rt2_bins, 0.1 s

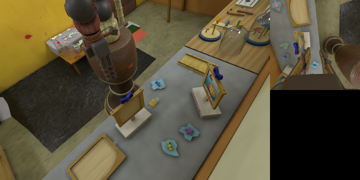R 429 -307 1131, 0 0 -100, -99 12 0, 34. Base. Camera 853 -519 1577, -48 38 -79, 74 66 -13

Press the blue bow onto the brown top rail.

0 127 128 128 128 128 128 189 128 128 128
